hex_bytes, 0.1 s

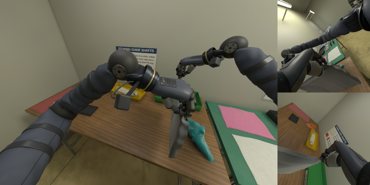R 233 213 476, -8 95 30, -75 -26 62, 0, tips 11 46 124, 20 49 125, 8 54 127, -12 47 122, -28 49 109. L 132 213 201, 40 91 7, -90 38 23, 0, tips 14 -47 121, 21 -59 126, 3 -53 125, -13 -49 122, -28 -52 110. Base. Head 0 34. Camera 1386, 0 56 83, 100 0 0

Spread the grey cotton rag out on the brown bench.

7E27DC8287FE8077F3FFF8008008008008008008008008008008008008008008007F07E883B800800800FFF800800800800800800800800800800800800800800800800800800800800
